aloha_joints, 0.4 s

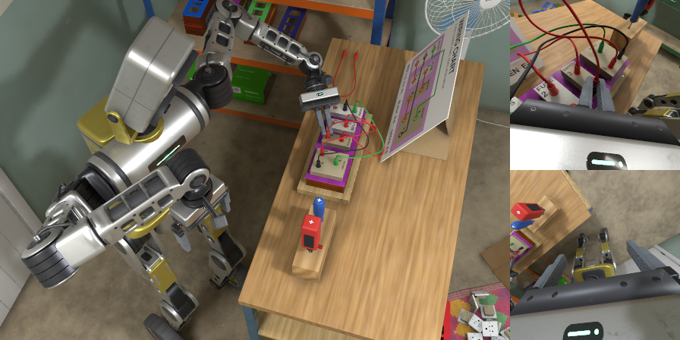R joints 135 31 -95 104 -48 98 -106, 329 -92 404, 0 0 -100, 0 -100 0, 110. L joints 97 132 -126 105 -31 51 -103, 236 459 96, 69 -52 -50, -60 -80 0, 10. Torso joints 469. Base. Camera 878 -436 1505, -42 39 -82, 75 66 -7
[1.695, 2.304, -2.193, 1.830, -0.543, 0.895, -1.802, 0.09, 2.355, 0.545, -1.662, 1.820, -0.844, 1.713, -1.844, 1.00, 0.469, 0.000, 0.000, 0.000]

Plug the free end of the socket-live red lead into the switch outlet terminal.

[1.700, 2.292, -2.212, 1.822, -0.550, 0.883, -1.804, 0.00, 2.354, 0.539, -1.662, 1.812, -0.843, 1.715, -1.845, 1.00, 0.468, 0.000, 0.000, 0.000]
